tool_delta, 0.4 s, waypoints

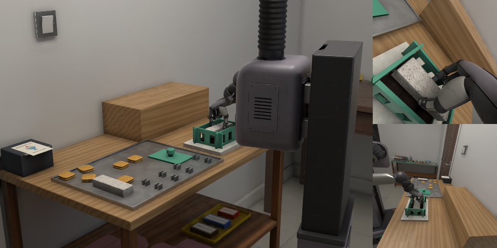R 110 553 1749, 2 100 -1, -79 3 61, 24, tips 13 14 104, 13 63 105, 5 38 53, -8 36 47. Base. Camera 1421, 0 30 95, 100 1 0

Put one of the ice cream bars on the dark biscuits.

R500500512500500500485t501514497i502485497m500500500r500500500 B500500500
